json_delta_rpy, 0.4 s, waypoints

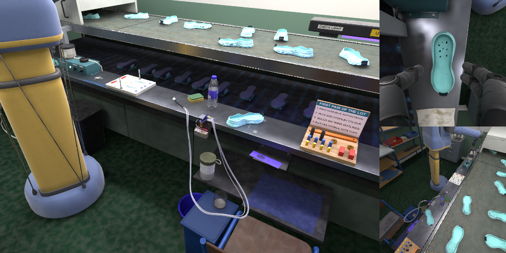R 858 -162 858, -1 1 -100, -42 91 1, 89, tips 0 -57 177, 15 55 178, -15 55 178. Base. Camera -1705 -88 1562, 71 -43 -55, -51 -86 1

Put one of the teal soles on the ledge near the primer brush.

{"arm": {"position": {"x": 1.6, "y": -2.5, "z": -20.1}, "rotation": {"roll": -0.1, "pitch": -0.8, "yaw": -0.4}, "thumb": {"thumb_x": 0.0, "thumb_y": -0.5, "thumb_z": 0.0}, "index": {"index_x": 0.0, "index_y": -0.1, "index_z": 0.0}}}
